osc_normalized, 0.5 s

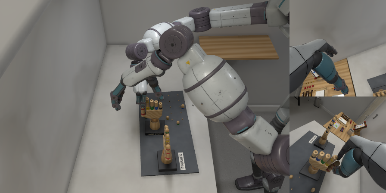R 770 -126 226, 1 0 -100, 16 99 0, 14, tips 21 34 153, 23 82 155, 9 55 88. L 804 205 569, 0 0 -100, -100 0 0, 119, tips 22 14 152, 30 -130 154, 6 -130 154. Base. Camera 841 861 1215, -6 -72 -69, -99 14 -5

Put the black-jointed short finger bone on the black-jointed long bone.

[-0.004, -0.322, 0.243, 0.000, -0.007, 0.255, 0.75, 0.001, -0.008, 0.000, 0.000, 0.000, 0.000, -0.006, 0.000, 0.011, 0.000, 0.000, 0.000, 0.000, 0.000, 0.000, -1.00, 0.000, 0.000, 0.000, 0.000, 0.000, 0.000, 0.000, 0.000, 0.000, 0.000, 0.000, 0.000]
